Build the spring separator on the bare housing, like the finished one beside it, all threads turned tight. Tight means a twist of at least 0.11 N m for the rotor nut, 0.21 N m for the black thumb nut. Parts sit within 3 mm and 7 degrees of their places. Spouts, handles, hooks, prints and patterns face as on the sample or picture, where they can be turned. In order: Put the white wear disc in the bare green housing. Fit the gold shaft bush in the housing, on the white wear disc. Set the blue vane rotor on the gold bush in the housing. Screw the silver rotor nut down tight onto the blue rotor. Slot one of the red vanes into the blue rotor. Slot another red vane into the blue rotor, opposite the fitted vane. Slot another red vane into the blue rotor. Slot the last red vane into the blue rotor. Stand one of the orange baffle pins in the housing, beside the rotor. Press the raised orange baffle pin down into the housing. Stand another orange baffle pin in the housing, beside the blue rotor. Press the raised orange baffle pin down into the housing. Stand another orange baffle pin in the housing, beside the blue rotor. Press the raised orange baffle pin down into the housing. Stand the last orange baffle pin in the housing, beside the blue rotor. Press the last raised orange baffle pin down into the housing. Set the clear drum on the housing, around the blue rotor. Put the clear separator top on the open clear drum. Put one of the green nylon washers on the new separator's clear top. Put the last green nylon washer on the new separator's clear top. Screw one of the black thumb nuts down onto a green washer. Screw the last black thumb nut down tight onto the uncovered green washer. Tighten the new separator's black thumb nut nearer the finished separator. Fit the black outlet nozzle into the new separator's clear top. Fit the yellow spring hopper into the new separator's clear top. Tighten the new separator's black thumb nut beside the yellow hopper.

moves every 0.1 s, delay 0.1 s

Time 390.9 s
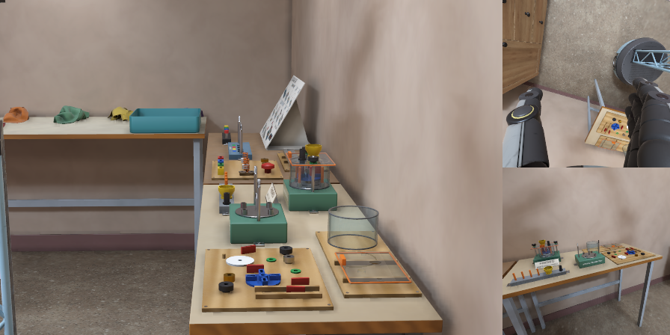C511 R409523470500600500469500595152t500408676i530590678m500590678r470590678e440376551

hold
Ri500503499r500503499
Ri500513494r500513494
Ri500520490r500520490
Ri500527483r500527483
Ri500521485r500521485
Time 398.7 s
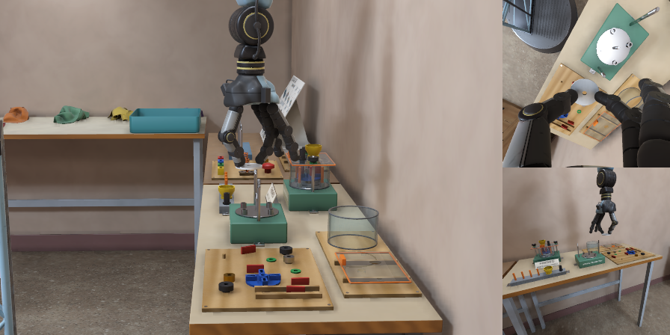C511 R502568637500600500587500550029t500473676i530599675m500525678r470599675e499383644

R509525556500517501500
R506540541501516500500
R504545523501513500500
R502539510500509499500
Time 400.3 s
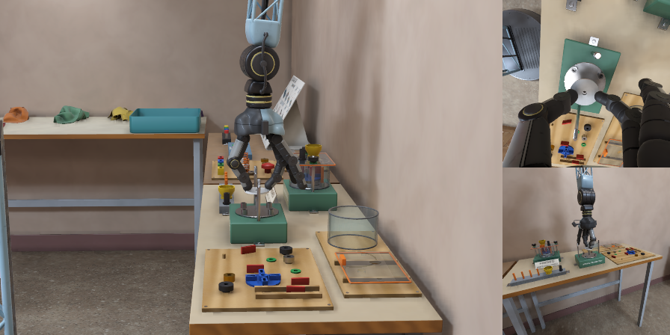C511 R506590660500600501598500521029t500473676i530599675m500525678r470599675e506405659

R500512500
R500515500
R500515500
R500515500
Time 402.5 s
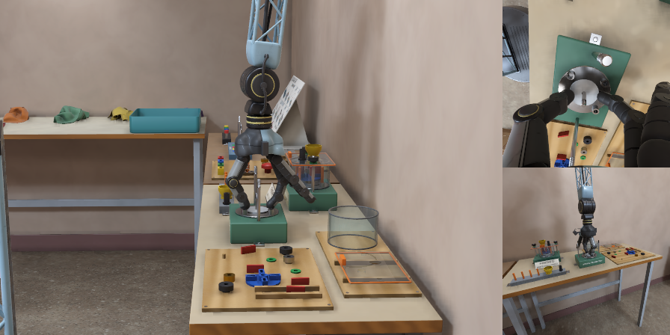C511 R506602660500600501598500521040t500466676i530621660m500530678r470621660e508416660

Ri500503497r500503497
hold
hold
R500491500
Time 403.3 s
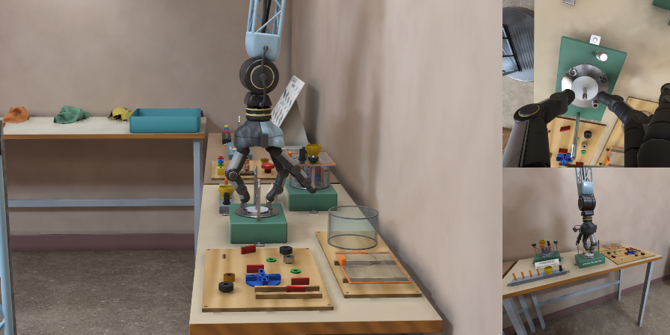C511 R506596659500600501598499521039t500467676i530624657m500530678r470625657e507409658

R500497497
hold
hold
Rt500497501m500503501
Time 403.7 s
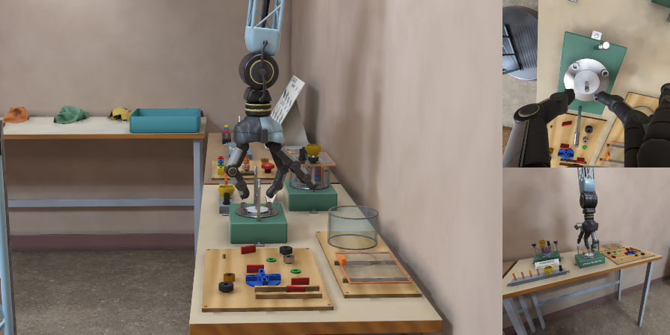C511 R506594657500600501598500521039t500467676i530624657m500530678r470625657e507409657

Rt500484505m500517504
Rt500461506m500539505
Rt500447500m500549500
Rt500455495m500542495
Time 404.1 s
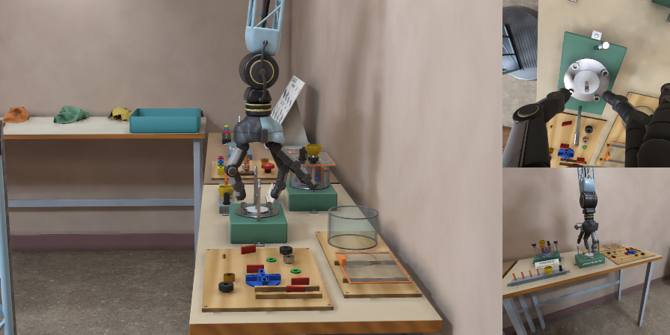C511 R506594657500600501598500521091t500443682i530624657m500558684r470625657e507409657

Rt500472493
Rt500488496
hold
hold
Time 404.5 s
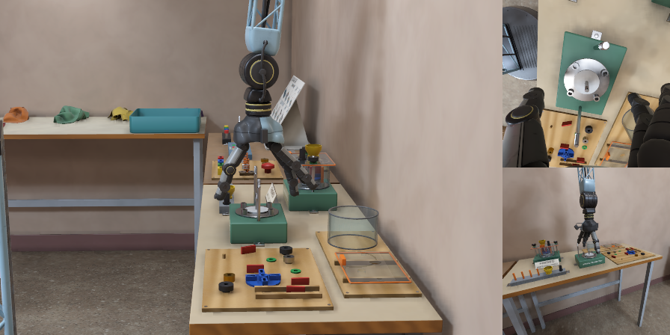C511 R506594657500600501598500521152t500408676i530624657m500590678r470625657e507409657

R500493499500497500500t500503500m500496500
R499485497500494500500t500507500m500493500
R498477492500490500500t500509500m500491500
R496474486500485500500t500510499m500490500
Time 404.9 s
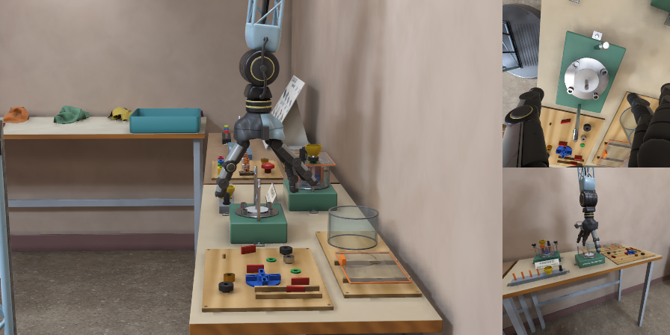C511 R505590657500600501596500527148t500413677i530625657m500584678r470625657e506403656

R496474474500480500500t500509499m500490500
R494476464500476501500t500508499m500490499
R492482455500474501500t500506500m500490500
R491488451500473500500t500506500m500490500
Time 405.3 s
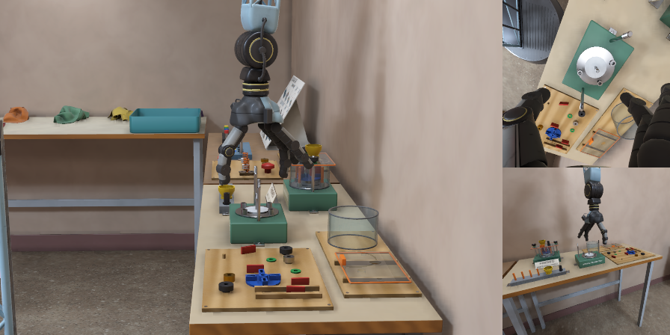C511 R504580645500600501584500555123t500424676i530625657m500571678r470625657e504394645

R491493449500473500500t500507500m500489500
R492496449500473500500t500508500m500489500
R491498449500473501500t500508500m500489500
R491499449500473500500t500508500m500489500
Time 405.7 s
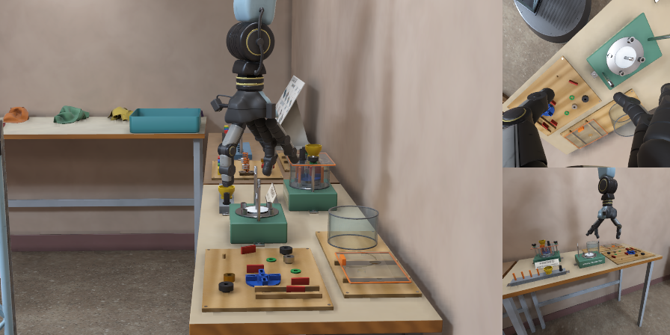C511 R500577624500600501556499583103t500432676i530625657m500558678r470625657e501392627

R491499449499473500500t500509500m500488497
R491499449499473500500t500509500m500488492
R491502449500473500500t500509499m500489487
R491506449500473500500t500509500m500490486
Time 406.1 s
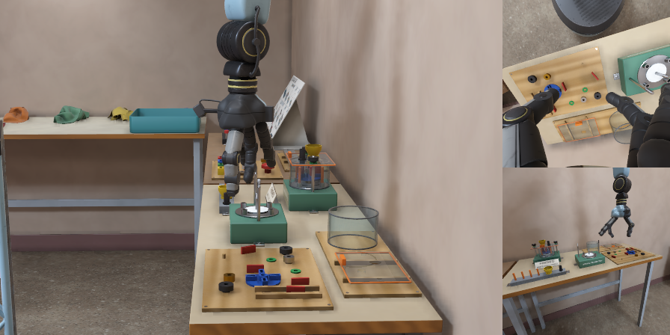C511 R496577602499600500519500598077t500441676i530625657m500542672r470625657e497392610

R491514451500473500500t500509499m500491490
R494522456500473500500t500510495m500491495
R495531463500473499500t500511490m500490499
R495539469500473499500t500511486m500489500
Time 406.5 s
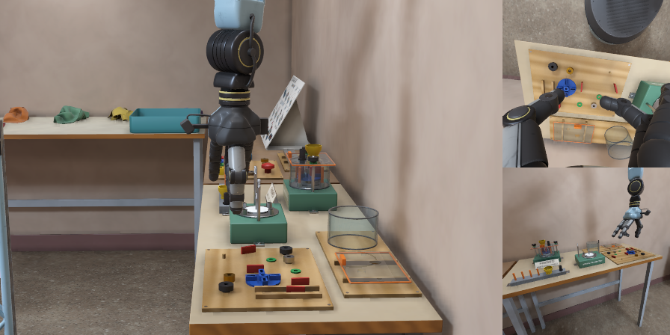C511 R493584583499600501479499598054t500453673i530625657m500530660r470625657e495401596

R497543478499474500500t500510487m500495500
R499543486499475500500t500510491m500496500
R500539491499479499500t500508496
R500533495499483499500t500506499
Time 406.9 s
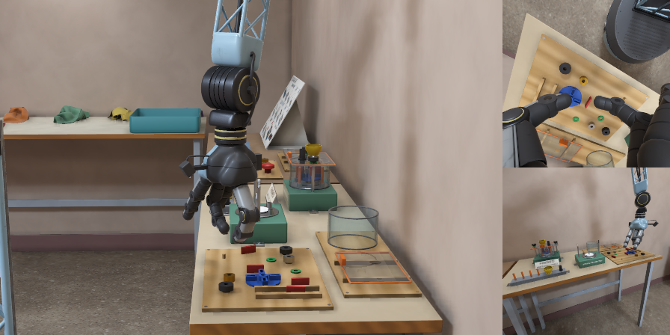C511 R491602574499600501444499583032t500467658i530625657m500522660r470625657e501422601

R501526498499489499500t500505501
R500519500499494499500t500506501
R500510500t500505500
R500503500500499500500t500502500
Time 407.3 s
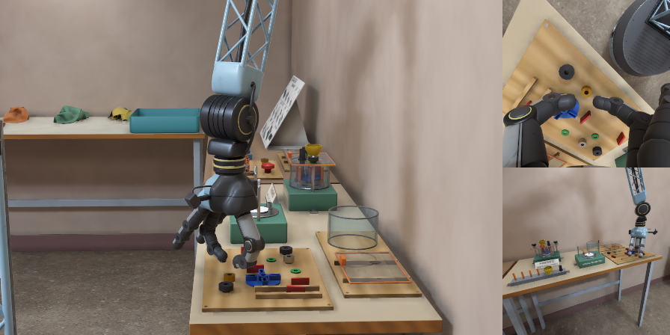C511 R491612573500600500433500574024t500473658i530625657m500521660r470625657e503432606

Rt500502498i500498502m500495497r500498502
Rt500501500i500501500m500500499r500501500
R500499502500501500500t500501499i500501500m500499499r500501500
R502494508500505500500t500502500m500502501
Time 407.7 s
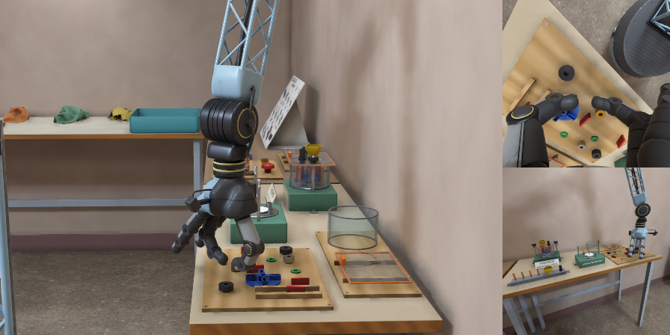C511 R491612573500600500433500574020t500475658i530625657m500519659r470625657e503431605

R503490515500511500500t500502500
R505491525500518500500
R506497532500522500500
R506505528500519500500
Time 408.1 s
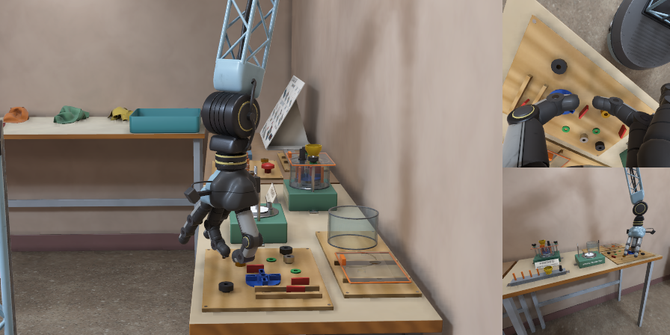C511 R493609581500600500448500585020t500477657i530625657m500520660r470625657e504427609

R503511518500512500500
R501509508500506500500
R501503502
hold
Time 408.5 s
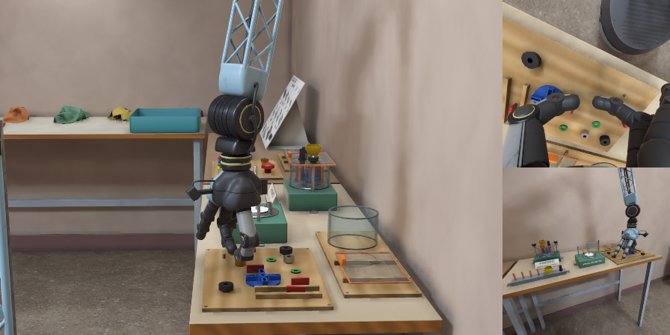C511 R494612587500600500462500593020t500477657i530625657m500520660r470625657e505429611

hold
R500495502500506500500
R501491505500514500500
R502491509500523500500
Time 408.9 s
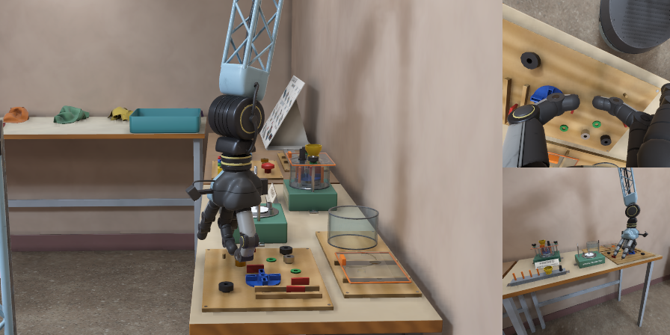C511 R494611588500600500468500595020t500477657i530625657m500520660r470625657e504427610

R503494514500530500500
R503498516500534500500
R504501516500533500500
R502507511500525500500
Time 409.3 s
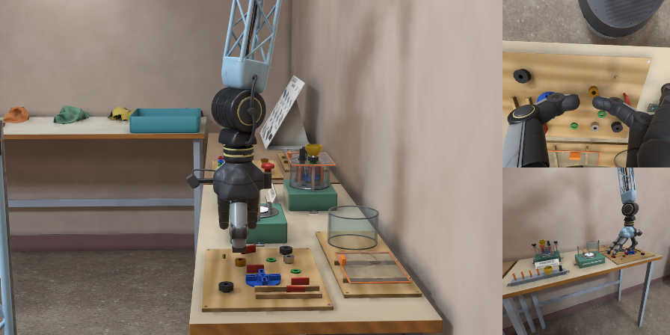C511 R496609593500600500511500599020t500477657i530625657m500520660r470625657e504424608

R501511506500516500500
R500509503
R501503501501502500500
hold
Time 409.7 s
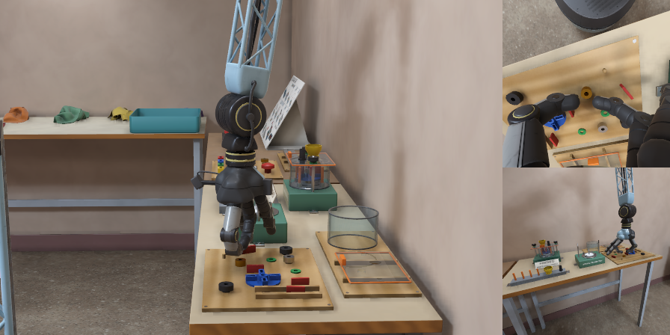C511 R496612596500600500530500595020t500477657i530625657m500520660r470625657e504427608

hold
R500505500
R500510500
R499512500
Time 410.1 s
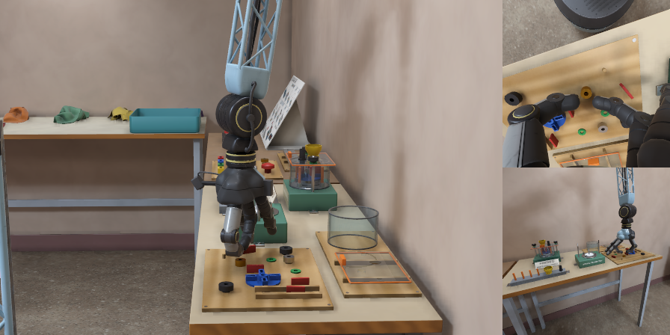C511 R496613596500600500531500595020t500477657i530625657m500520660r470625657e503429606

R500508500
R500504500
hold
R500500500
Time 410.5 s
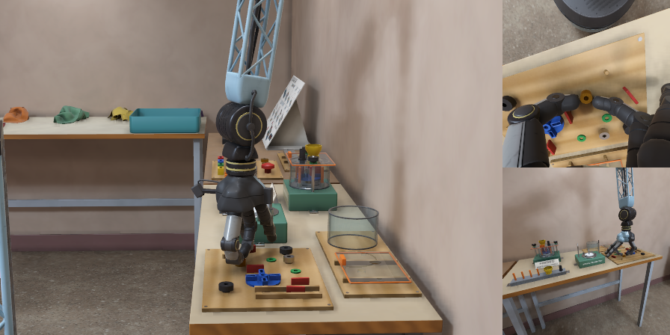C511 R496616596500600500531500595020t500477657i530625657m500520660r470625657e503431606

hold
Rt500501500m500499500
Rt500505500m500496500
hold
Rm500496500
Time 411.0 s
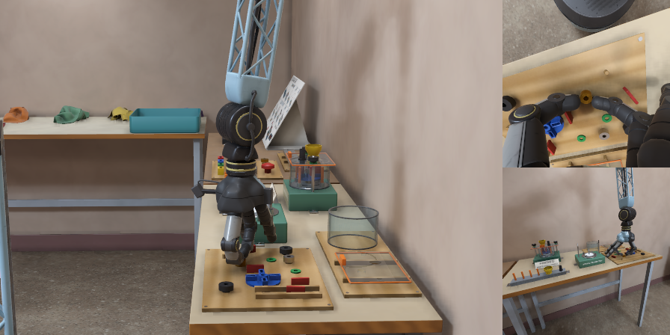C511 R496616596500600500531500595015t500480658i530625657m500518660r470625657e503431606

Rt500499500m500499500
Rt500501499i500497503m500496498r500497503
R500500500t500502498i500493506m500494497r500493506
R500494500i500493506r500493506
R500486500t500503498i500492506m500494497r500492506
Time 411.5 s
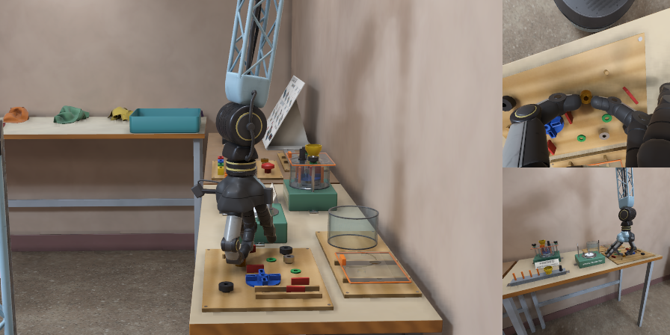C511 R496616596500600500531500595014t500480658i530620661m500517660r470620661e503431606

R500474501500501500500i500492506r500492506
R500463503500502500500i500492506r500492506
R501452507500504500500i500492505r500492505
R501445513500506500500i500492505r500492505
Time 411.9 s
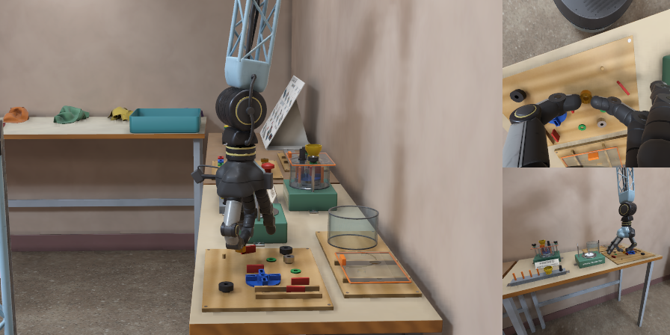C511 R496604596500600500532500595014t500480658i530611668m500517660r470611668e503416608

R503443523500507500500i500492505r500492505
R503447532500506501500i500492505r500492505
R505455542500506501500i500493504r500493504
R507464550500507501500
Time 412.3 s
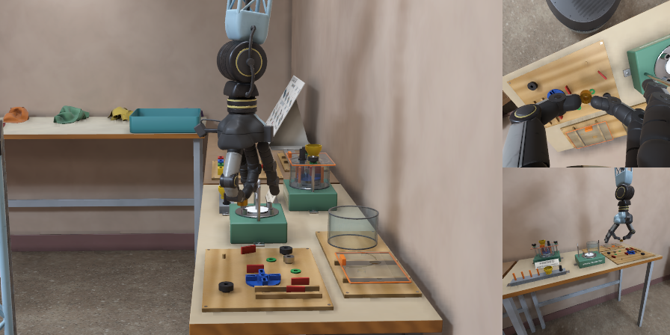C511 R498581607501600500541500591014t500480658i530601674m500517660r470601674e500394618

R508475557500507501500
R508483561500506501500
R508490562500506500500
R508496562500506500500
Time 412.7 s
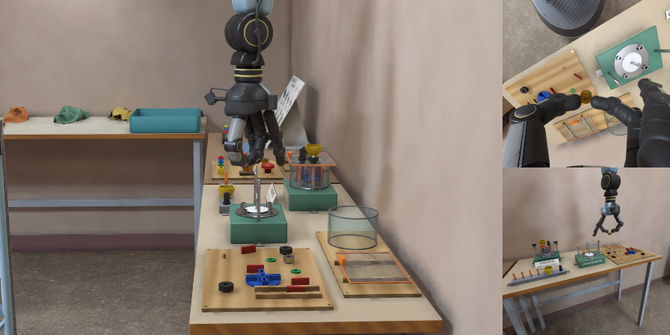C511 R501571630500600500549500587014t500480658i530598675m500517660r470598675e500385640

R507508560501506500500
R507521556501506500500
R506536542500506500500
R504544528500505500500
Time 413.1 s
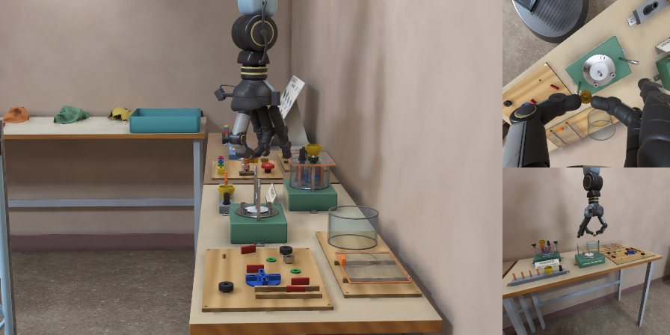C511 R504576655500600500557500582014t500480658i530598675m500517660r470598675e503393660

R502541513500504500500
R501530504
R500515500
R500505500501500499500
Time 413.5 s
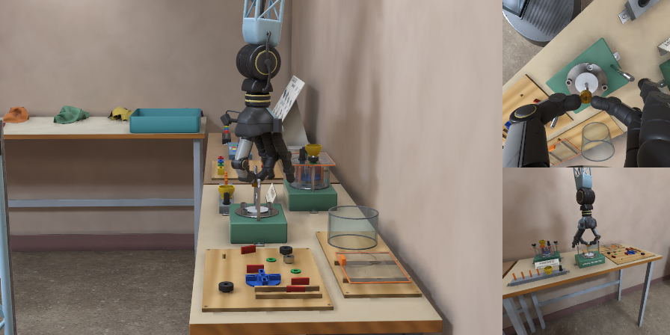C511 R505592660499600500561501579014t500480658i530598675m500517660r470598675e506406665

hold
hold
R501500500
R501501500
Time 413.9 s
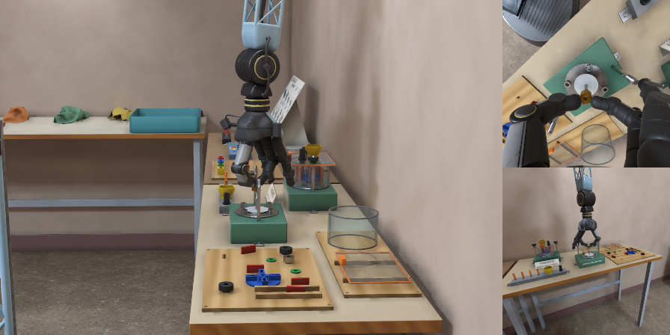C511 R505592660500600500561500579014t500480658i530598675m500517660r470598675e506407664

R501502500
R500503499
R500504500
R500506500
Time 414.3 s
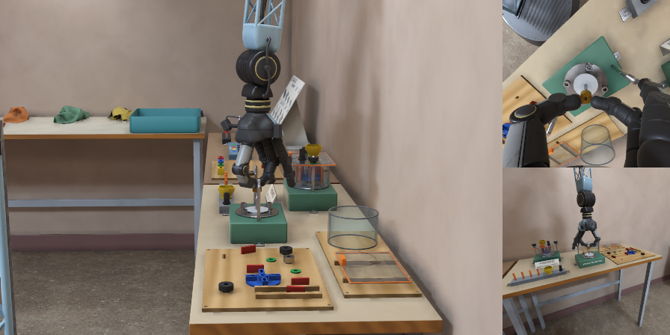C511 R505593660500600500561500579014t500480658i530598675m500517660r470598675e506408664

R500509500
R500512500
R500513500
R500514500
